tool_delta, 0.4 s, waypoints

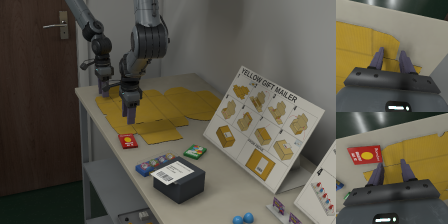R -118 800 1589, -4 100 8, -40 -9 91, 47. L -249 839 1898, 3 100 -9, -40 9 91, 44. Base. Camera 863, 2 44 90, 100 -4 0

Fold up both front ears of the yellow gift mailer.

R499511538500500500498 L500502499500500500500 B500500500
